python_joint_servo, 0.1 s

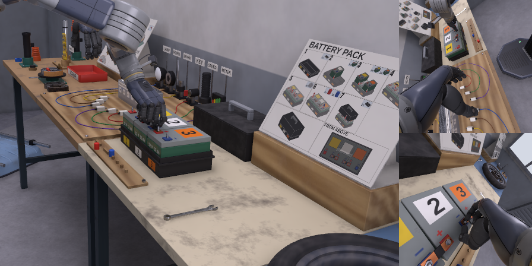R joints 26 66 -109 83 42 -97 140, 475 -183 103, 0 0 -100, 32 -95 0, 6, tips 17 31 106, 18 59 108, 6 45 62, -10 43 56, -22 42 51. L joints 68 67 -79 99 85 -88 -47, 420 270 251, -7 25 -97, -25 93 26, 85, tips 15 3 124, 21 -97 125, 4 -97 125, -12 -98 122, -27 -94 107. Torso joints 684. Base. Camera -91 -1344 534, 50 80 -32, 86 -51 6
right.servo_j([0.457, 1.148, -1.908, 1.454, 0.729, -1.698, 2.439])
right.gripper.move(0.006)
right.move_thumb(0.017, 0.031, 0.106)
right.move_index(0.018, 0.059, 0.108)
right.move_middle(0.006, 0.045, 0.062)
right.move_ring(-0.010, 0.043, 0.056)
right.move_little(-0.022, 0.042, 0.051)
left.servo_j([1.187, 1.176, -1.385, 1.728, 1.483, -1.541, -0.823])
left.gripper.move(0.085)
left.move_thumb(0.015, 0.003, 0.124)
left.move_index(0.021, -0.097, 0.125)
left.move_middle(0.004, -0.097, 0.125)
left.move_ring(-0.012, -0.098, 0.122)
left.move_little(-0.027, -0.094, 0.107)
torso.move(0.684)
base.move(0.000, 0.000, 0.000)

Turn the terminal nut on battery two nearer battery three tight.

right.servo_j([0.494, 1.180, -1.967, 1.520, 0.688, -1.625, 2.357])
right.move_thumb(0.017, 0.032, 0.106)
right.move_index(0.017, 0.061, 0.109)
right.move_ring(-0.011, 0.043, 0.055)
right.move_little(-0.021, 0.041, 0.052)
left.servo_j([1.188, 1.176, -1.385, 1.729, 1.483, -1.541, -0.823])
left.move_little(-0.028, -0.097, 0.106)
